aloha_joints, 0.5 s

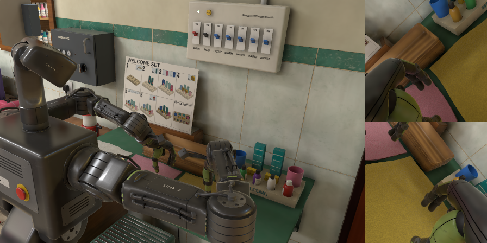R joints 36 95 -37 127 89 -49 9, 388 -326 956, 1 4 -100, 89 45 2, 51, tips 15 14 124, 23 80 125, 6 80 125, -10 40 65, -22 39 59. L joints 92 2 -92 104 52 -88 94, 423 -124 953, 3 -5 -100, -98 18 -4, 51, tips 14 -14 124, 24 -79 126, 6 -79 125, -10 -40 66, -22 -39 60. Torso joints 385. Base. Camera -416 -701 1559, 79 48 -39, 53 -85 4
[1.602, 0.039, -1.598, 1.823, 0.904, -1.531, 1.640, 0.53, 0.014, -0.014, 0.124, 0.024, -0.079, 0.126, 0.006, -0.079, 0.125, -0.010, -0.040, 0.066, -0.022, -0.039, 0.060, 0.633, 1.655, -0.650, 2.208, 1.550, -0.852, 0.153, 0.53, 0.015, 0.014, 0.124, 0.023, 0.080, 0.125, 0.006, 0.080, 0.125, -0.010, 0.040, 0.065, -0.022, 0.039, 0.059, 0.385, 0.000, 0.000, 0.000]

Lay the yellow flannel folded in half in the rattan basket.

[1.490, -0.063, -1.624, 1.689, 0.794, -1.507, 1.633, 0.53, 0.015, -0.014, 0.124, 0.024, -0.080, 0.126, 0.006, -0.080, 0.125, -0.010, -0.040, 0.066, -0.021, -0.039, 0.060, 0.603, 1.621, -0.751, 2.101, 1.342, -0.758, 0.364, 0.52, 0.015, 0.014, 0.124, 0.024, 0.079, 0.125, 0.006, 0.079, 0.125, -0.010, 0.040, 0.066, -0.021, 0.039, 0.059, 0.382, 0.000, 0.000, 0.000]
